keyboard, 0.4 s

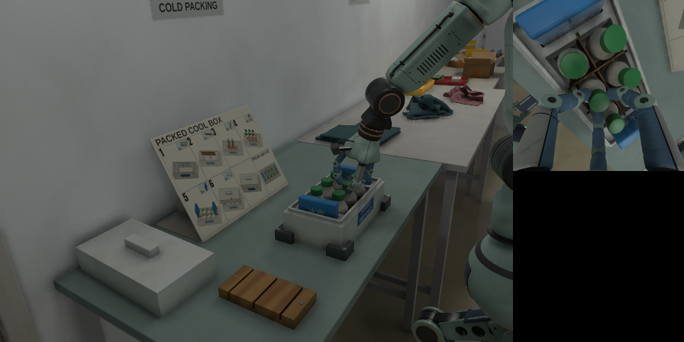R 219 446 964, -26 95 18, 10 -16 98, 28, tips 0 -21 147, 19 11 146, -19 11 146. Base. Camera 566, -2 38 93, 100 6 0

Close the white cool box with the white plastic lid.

> r4 w1 k1 l2 x15 thumb 0 1 -1 index -2 -1 -1 middle 1 -1 -1
